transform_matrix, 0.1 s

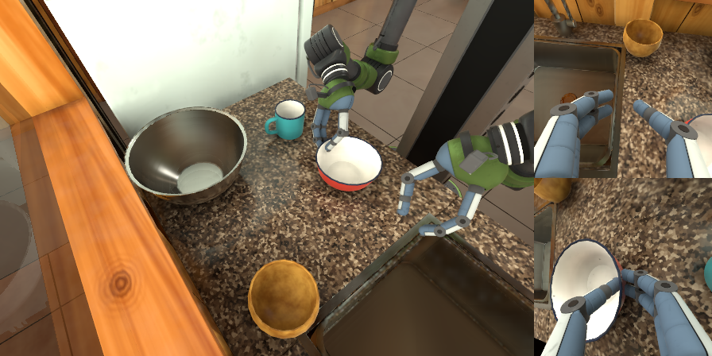R 556 -44 881, 47 36 -81, 3 -92 -39, 0, tips 0 -9 144, 12 5 146, -12 5 146. L 618 220 963, 67 0 -74, 0 -100 0, 28, tips 0 23 145, 12 -22 146, -12 -22 146. Camera 936 261 1374, -33 -51 -80, -81 59 -4
right matrix: 0.881 0.028 0.472 0.556 -0.161 -0.921 0.356 -0.044 0.445 -0.389 -0.807 0.881; gripper: 0.000; thumb: 0.000 -0.009 0.144; index: 0.012 0.005 0.146; middle: -0.012 0.005 0.146
left matrix: 0.742 -0.001 0.670 0.618 0.000 -1.000 -0.002 0.220 0.670 0.002 -0.742 0.963; gripper: 0.028; thumb: 0.000 0.023 0.145; index: 0.012 -0.022 0.146; middle: -0.012 -0.022 0.146

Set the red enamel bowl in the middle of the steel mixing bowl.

right matrix: 0.881 0.029 0.472 0.557 -0.162 -0.920 0.357 -0.045 0.445 -0.391 -0.806 0.887; thumb: 0.000 0.013 0.132; index: 0.012 -0.015 0.136; middle: -0.012 -0.014 0.136
